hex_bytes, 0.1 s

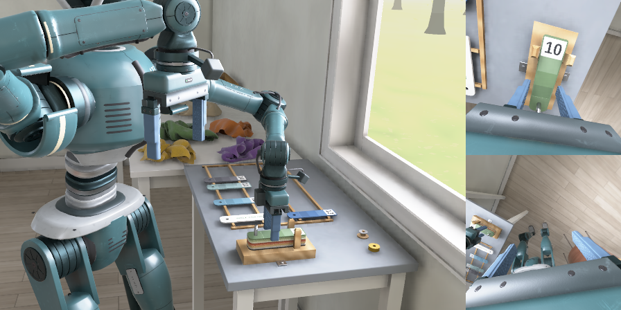R -86 256 796, 0 100 0, -53 0 -85, 110. L 113 600 1147, 0 100 0, 22 0 -98, 52. Base. Camera 668, 1 33 94, 100 -3 0

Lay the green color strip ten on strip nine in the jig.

80080080080080080000080080080080080080086F800800800
